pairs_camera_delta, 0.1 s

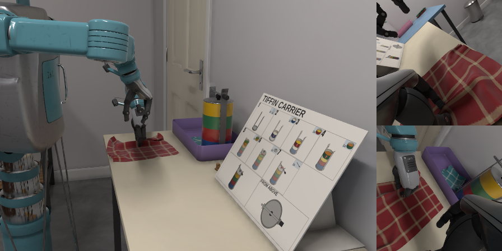R -178 -23 1184, -22 97 11, 77 11 63, 30, tips 15 15 124, 15 78 125, 6 43 74. L -192 68 1375, -2 96 28, -37 -26 89, 1, tips 16 -35 122, 17 -58 123, 6 -44 67. Base. Camera 1232, 2 -96 -27

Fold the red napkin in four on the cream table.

R: position x=+0 y=+0 z=+0 grip=+1 thumb thumb_x=+0 thumb_y=+0 thumb_z=+0 index index_x=+0 index_y=+0 index_z=+0 middle middle_x=+0 middle_y=+0 middle_z=+0 | L: position x=+0 y=+1 z=+1 rotation rx=+0.1 ry=+0.0 rz=+0.0 grip=+14 thumb thumb_x=-1 thumb_y=+11 thumb_z=+2 index index_x=-2 index_y=-11 index_z=+2 middle middle_x=+0 middle_y=+2 middle_z=+5 | base forward=+0 left=+0 turn_left=+0.0
